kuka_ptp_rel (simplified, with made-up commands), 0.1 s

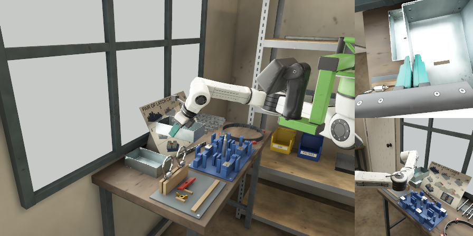R joints 32 85 -79 87 -114 75 38, 950 153 186, 50 17 -85, 30 -95 -1, 7. Torso joints 372. Base. Camera 185 841 630, 69 -64 -34, -67 -74 2

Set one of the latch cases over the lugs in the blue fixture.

PTP_REL {A1 3.34, A2 -0.43, A3 -0.11, A4 1.94, A5 0.59, A6 -0.36, A7 -1.43}
GRIP(0.0)
